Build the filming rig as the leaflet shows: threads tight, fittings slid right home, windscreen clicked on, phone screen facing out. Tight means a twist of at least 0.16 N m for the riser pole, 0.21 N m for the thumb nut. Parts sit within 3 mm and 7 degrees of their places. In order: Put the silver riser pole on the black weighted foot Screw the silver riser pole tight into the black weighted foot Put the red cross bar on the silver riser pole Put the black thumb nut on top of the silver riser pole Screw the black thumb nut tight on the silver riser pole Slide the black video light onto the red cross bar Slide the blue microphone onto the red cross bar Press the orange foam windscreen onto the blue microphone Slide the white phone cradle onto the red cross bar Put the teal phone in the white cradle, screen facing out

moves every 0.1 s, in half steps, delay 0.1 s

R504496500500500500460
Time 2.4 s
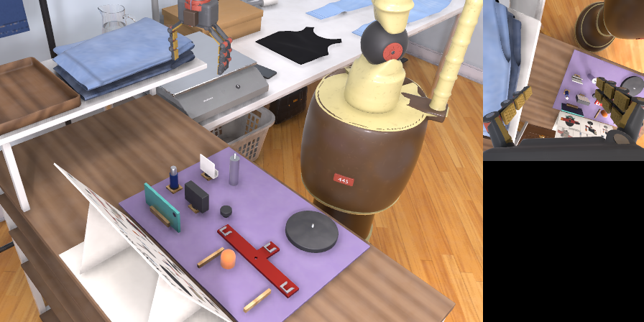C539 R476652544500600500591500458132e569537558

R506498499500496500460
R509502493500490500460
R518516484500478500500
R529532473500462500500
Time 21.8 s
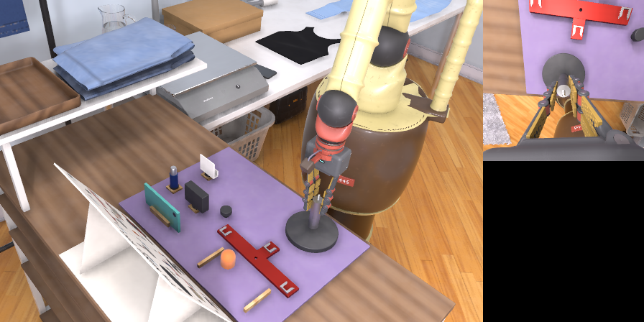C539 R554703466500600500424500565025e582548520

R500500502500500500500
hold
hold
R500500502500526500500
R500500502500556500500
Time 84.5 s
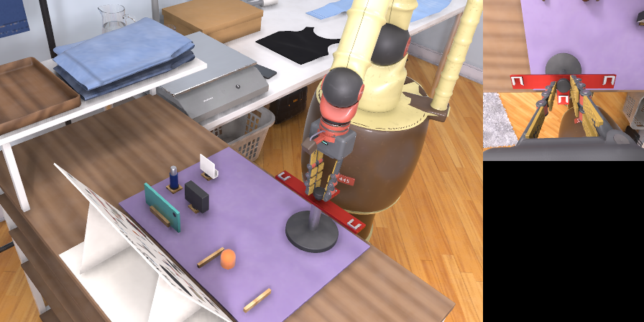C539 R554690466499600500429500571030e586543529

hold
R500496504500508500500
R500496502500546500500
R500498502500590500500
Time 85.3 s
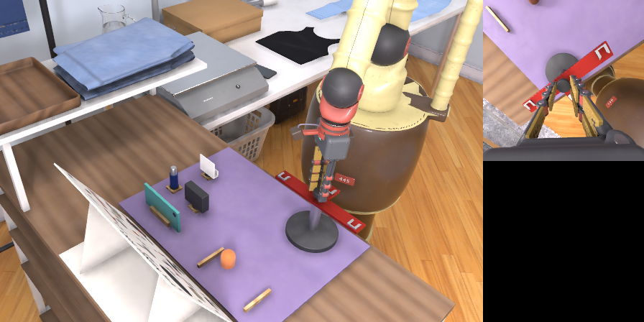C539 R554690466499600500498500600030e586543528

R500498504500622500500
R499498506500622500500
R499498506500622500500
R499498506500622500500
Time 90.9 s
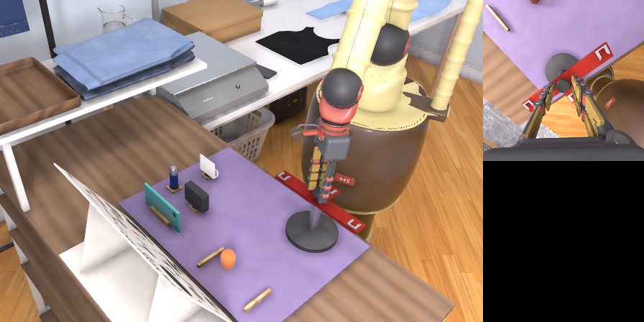C539 R554691466499600500464500593038e586543528

R500496502498410500483
R500496504500456500500
R500496504500488500500
hold
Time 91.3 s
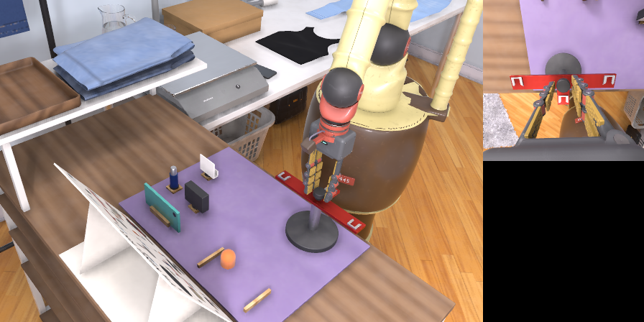C539 R554690466499600500430500571035e586543528

hold
hold
hold
hold
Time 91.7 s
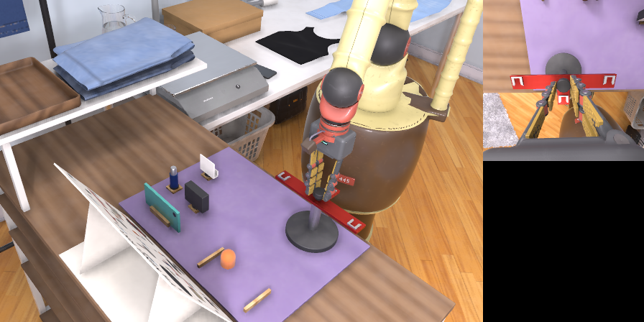C539 R554690466499600499430500571030e586543529

hold
hold
R498498502500524500500
R498498502500568500500
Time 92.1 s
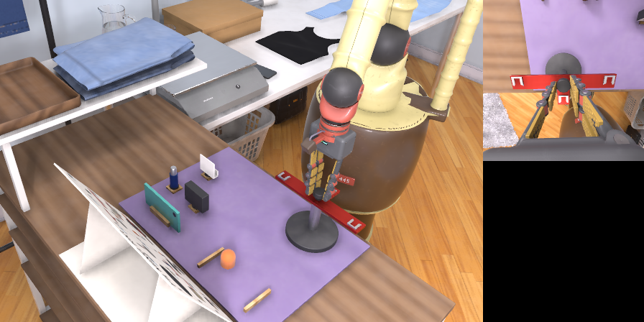C539 R554690466499600499431500572030e586543529

R498498502500604500500
R498500504500618500500
R498500504500622500500
R498500504500624500500
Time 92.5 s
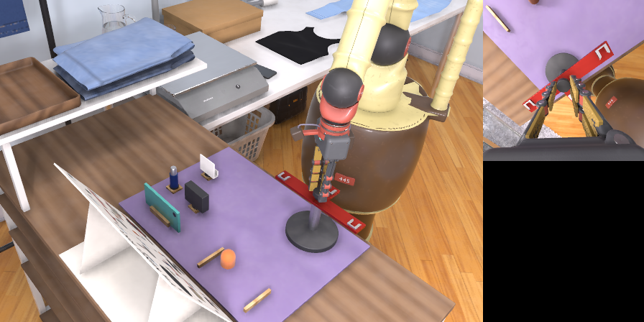C539 R554690466499600500498500600030e586543528

R498500504500624500500
R499500506500624500500
R499500506500624500500
R499500506500622500500
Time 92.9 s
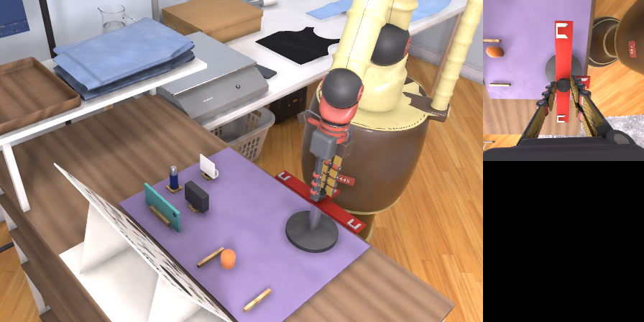C539 R554691466500600500584500555030e586543528

R499500506500622500500
R499500506500624500500
R499500506500624500500
R501500506500624500500
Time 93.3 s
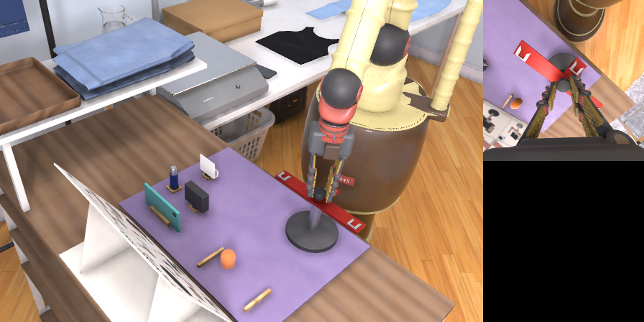C539 R554691466500600500595500470030e586543528

R501500506500624500500
R501500506500622500500
R501500506502622500500
R502500504502624500500
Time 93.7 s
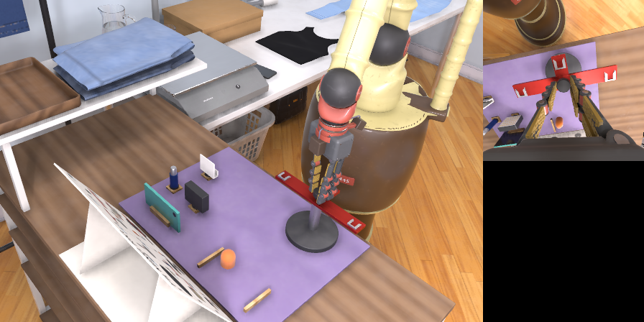C539 R554691466500600500546500411030e586543528

R504500504500624500500
R504500504500624500500
R502500504500624498500
R502500502500622498500
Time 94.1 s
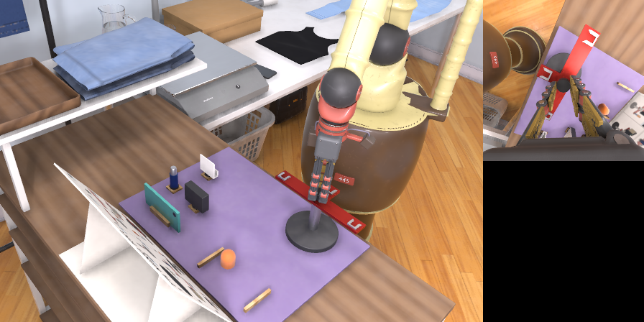C539 R554691466500600499449499414030e586543528

R502500502500622500500
R502500502500624500500
R502500502500622500500
R502500502500618500500
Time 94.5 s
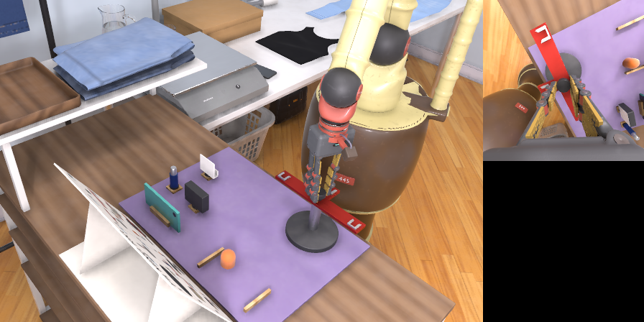C539 R554691466500600499403500474030e586543528

R500500502500590500500
R500500502500546500500
hold
hold
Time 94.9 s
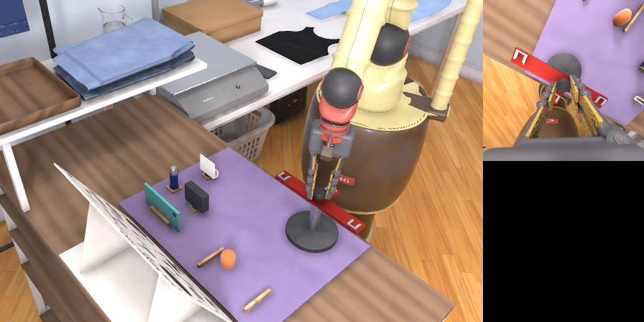C539 R554691466499600499403500526030e586543528

hold
R500500502500500500514
R500500502500500500508
hold
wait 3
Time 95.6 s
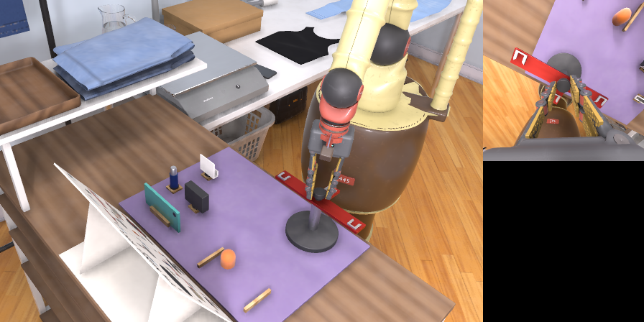C539 R554691466499600500403500526034e586543528

R500496502500476500500
R500494504500432500500
R500496502500398498500
R500496502500382498500
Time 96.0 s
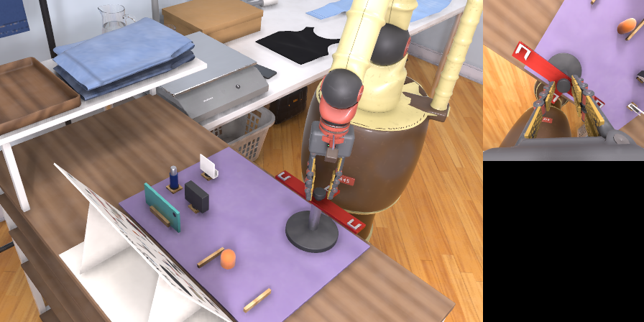C539 R554691466499600500400499494038e586543528

R500498502500378500500
R500496504498378500500
R500496504500378500500
R498496502500378500500
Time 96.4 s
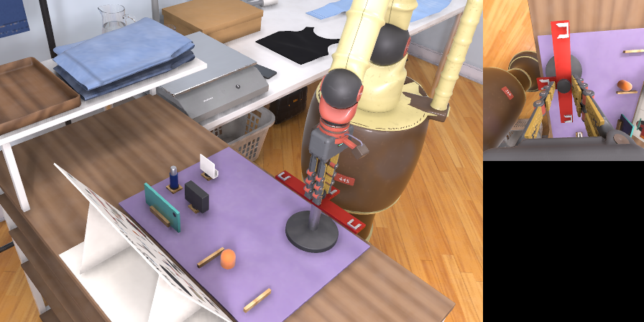C539 R554691466500600499441500419038e586543528

R498498502500378500500
R500498502500378498500
R500498504500378498500
R500498504500378500500
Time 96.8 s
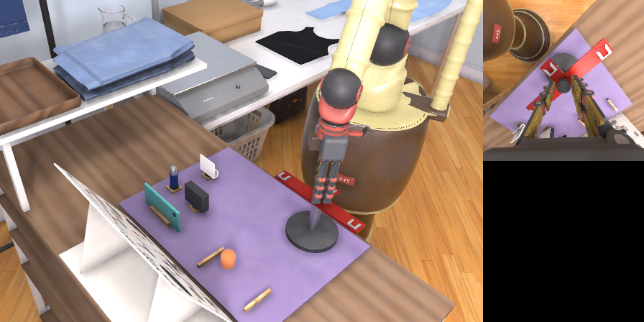C539 R554691466500600500516500401038e586543528

R500498504500378500500
R500496502500378500500
R500496502500378500500
R500496502500378500500
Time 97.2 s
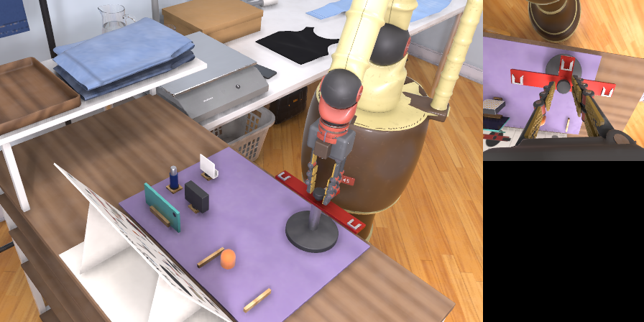C539 R554691466500600500587500451038e586543528

R500498502500378500500
R498498502500378500500
R500498502500378500500
R500496502500378500500
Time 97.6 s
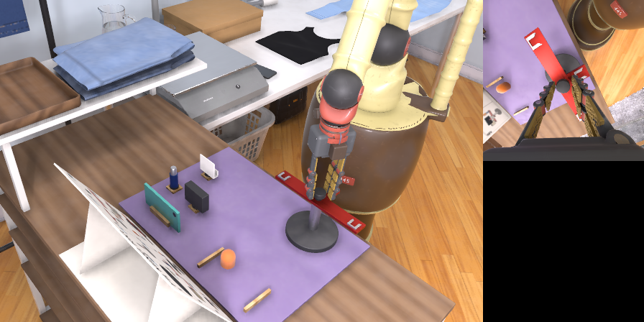C539 R554691466499600501593500537038e586543528

R500496504500378498500
R500496504500378498500
R498498502498378500500
R500498502498378500500
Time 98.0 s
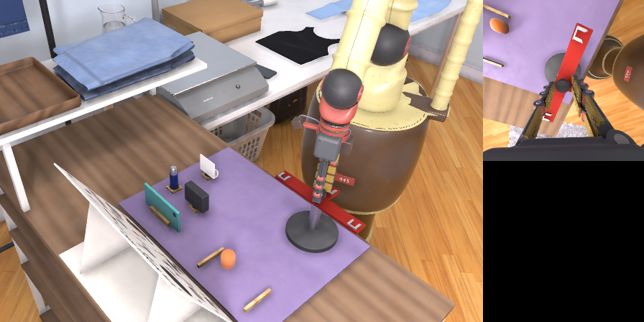C539 R554691466500600500519500598038e586543528

R500498502500380500500
R500496502500382500500
R500496502500410500483
R500496502498456500500
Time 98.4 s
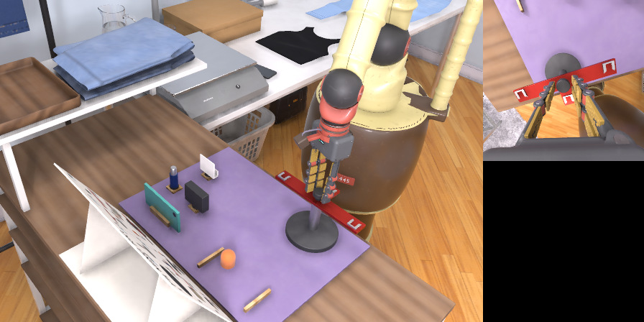C539 R554691466499600500445500584038e586543528

hold
R500498504500500500500
hold
hold
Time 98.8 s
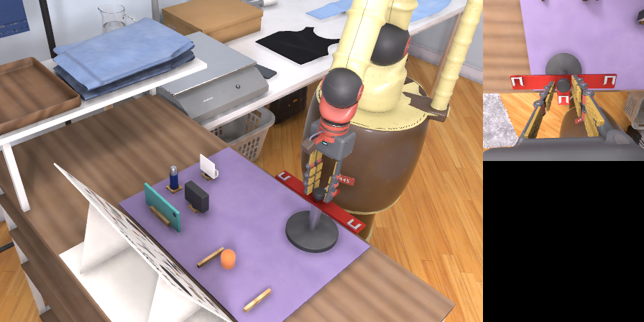C539 R554691466499600499430500571038e586543528

hold
hold
hold
hold
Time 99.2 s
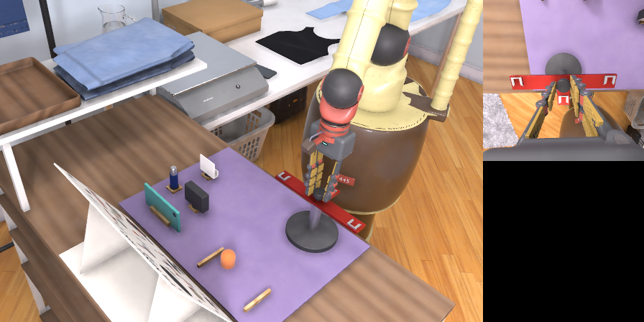C539 R554691466499600500430500571031e586543528

hold
hold
R498496502500524500500
R498498502500568500500
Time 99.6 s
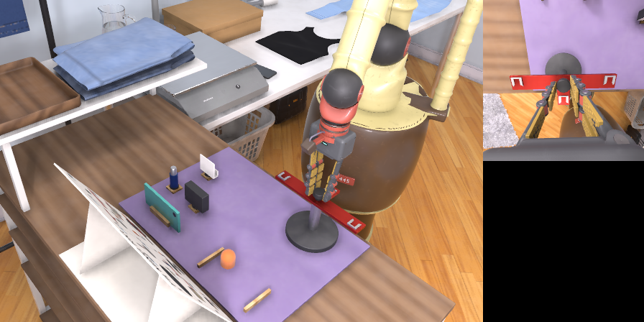C539 R554691466499600500431500573030e586543528

R498498502500604500500
R498498504500618500500
R498498504500620500500
R498498504500622500500
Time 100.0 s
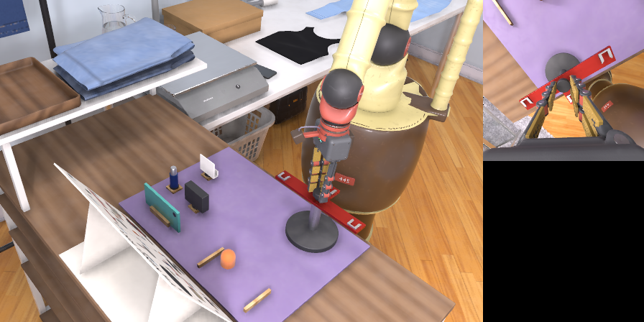C539 R554691466500600500488500599030e586543528

R498498504500622500500
R497498506500622500500
R499498506500622500500
R499498506500622500500
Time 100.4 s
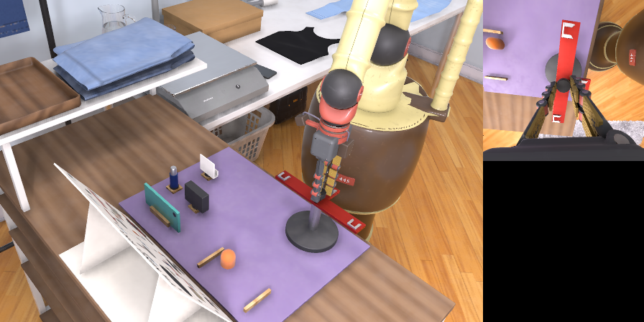C539 R554691466500600500577500564030e586543528

R499498506500622500500
R499498506502624500500
R501498506502624500500
R501498506500622500500
